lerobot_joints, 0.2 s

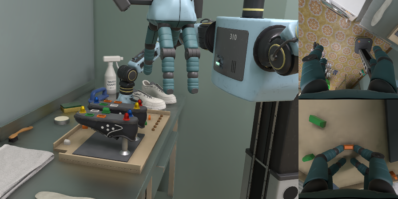R joints 80 85 -113 108 73 -59 -9, 371 -424 927, 4 -5 -100, 78 62 0, 19, tips 18 -17 131, 19 18 131, -19 13 130, -19 -13 130. L joints -11 129 20 93 -52 93 -75, 429 388 1312, 0 0 -100, 0 -100 0, 112, tips 19 66 131, 19 -66 131, -19 -66 131, -19 66 131. Torso joints 839. Base. Camera 574 853 1413, -23 -93 -28, -97 23 3
{"right_j1.pos": 80.3, "right_j2.pos": 84.7, "right_j3.pos": -113.2, "right_j4.pos": 108.5, "right_j5.pos": 73.0, "right_j6.pos": -58.7, "right_j7.pos": -8.7, "right_grip.pos": 17, "right_thumb_x.pos": 18.5, "right_thumb_y.pos": -16.5, "right_thumb_z.pos": 130.8, "right_index_x.pos": 18.6, "right_index_y.pos": 18.4, "right_index_z.pos": 130.7, "right_middle_x.pos": -18.6, "right_middle_y.pos": 12.8, "right_middle_z.pos": 130.3, "right_ring_x.pos": -18.6, "right_ring_y.pos": -13.3, "right_ring_z.pos": 130.3, "left_j1.pos": -10.8, "left_j2.pos": 128.5, "left_j3.pos": 20.3, "left_j4.pos": 93.0, "left_j5.pos": -51.9, "left_j6.pos": 93.3, "left_j7.pos": -75.0, "left_grip.pos": 100, "left_thumb_x.pos": 18.6, "left_thumb_y.pos": 66.1, "left_thumb_z.pos": 131.0, "left_index_x.pos": 18.6, "left_index_y.pos": -66.1, "left_index_z.pos": 131.0, "left_middle_x.pos": -18.6, "left_middle_y.pos": -66.1, "left_middle_z.pos": 131.0, "left_ring_x.pos": -18.6, "left_ring_y.pos": 66.1, "left_ring_z.pos": 131.0, "t1.pos": 839.2, "forward.pos": 0.0, "left.pos": 0.0, "turn_left.pos": 0.0}

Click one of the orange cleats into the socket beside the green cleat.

{"right_j1.pos": 80.0, "right_j2.pos": 84.1, "right_j3.pos": -113.3, "right_j4.pos": 107.5, "right_j5.pos": 73.2, "right_j6.pos": -58.3, "right_j7.pos": -9.1, "right_grip.pos": 14, "right_thumb_x.pos": 18.5, "right_thumb_y.pos": -15.5, "right_thumb_z.pos": 130.9, "right_index_x.pos": 18.6, "right_index_y.pos": 16.8, "right_index_z.pos": 130.8, "right_middle_x.pos": -18.6, "right_middle_y.pos": 14.5, "right_middle_z.pos": 131.1, "right_ring_x.pos": -18.6, "right_ring_y.pos": -14.8, "right_ring_z.pos": 130.7, "left_j1.pos": -11.1, "left_j2.pos": 128.8, "left_j3.pos": 20.5, "left_j4.pos": 92.8, "left_j5.pos": -51.8, "left_j6.pos": 93.3, "left_j7.pos": -75.0, "left_grip.pos": 100, "left_thumb_x.pos": 18.6, "left_thumb_y.pos": 66.1, "left_thumb_z.pos": 131.0, "left_index_x.pos": 18.6, "left_index_y.pos": -66.1, "left_index_z.pos": 131.0, "left_middle_x.pos": -18.6, "left_middle_y.pos": -66.1, "left_middle_z.pos": 131.0, "left_ring_x.pos": -18.6, "left_ring_y.pos": 66.1, "left_ring_z.pos": 131.0, "t1.pos": 838.9, "forward.pos": -0.1, "left.pos": -0.1, "turn_left.pos": 0.0}
